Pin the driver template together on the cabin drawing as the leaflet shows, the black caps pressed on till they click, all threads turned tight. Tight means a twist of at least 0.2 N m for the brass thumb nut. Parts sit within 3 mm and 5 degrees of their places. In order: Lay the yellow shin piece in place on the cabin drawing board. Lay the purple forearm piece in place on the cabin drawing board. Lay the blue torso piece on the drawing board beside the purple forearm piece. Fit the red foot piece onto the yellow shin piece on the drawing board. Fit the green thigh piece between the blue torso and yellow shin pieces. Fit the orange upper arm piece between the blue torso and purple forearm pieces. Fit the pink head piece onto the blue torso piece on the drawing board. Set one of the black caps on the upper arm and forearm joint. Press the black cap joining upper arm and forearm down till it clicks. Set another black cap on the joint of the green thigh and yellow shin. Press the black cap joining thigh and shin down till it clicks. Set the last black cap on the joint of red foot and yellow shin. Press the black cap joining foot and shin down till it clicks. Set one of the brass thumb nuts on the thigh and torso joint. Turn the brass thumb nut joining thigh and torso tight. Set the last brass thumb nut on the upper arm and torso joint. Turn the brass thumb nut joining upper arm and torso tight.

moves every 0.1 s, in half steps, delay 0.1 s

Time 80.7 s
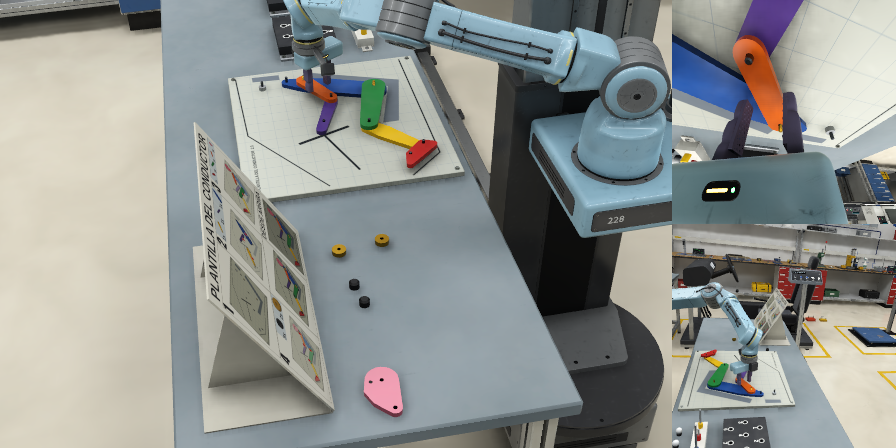C539 R479748678501600501422501438037e526676614

R506474425500506500530e502462426
R509486396499510498500e504464402
R513494380499510498500e509468388
R515500376500510500500e511476389
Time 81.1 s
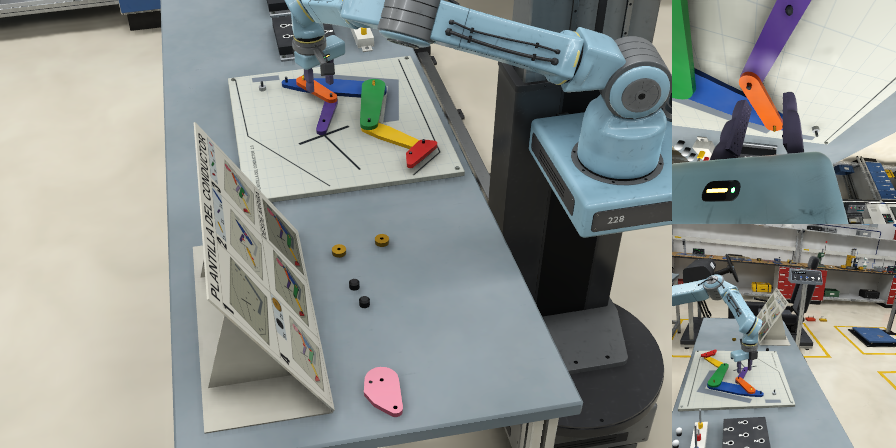C539 R481742663501600501418501442043e527668599

R512500376500512500500e519480388
R512500373500512500500e524484392
R514500372499512498500e531488394
R513500375499510498500e534492399
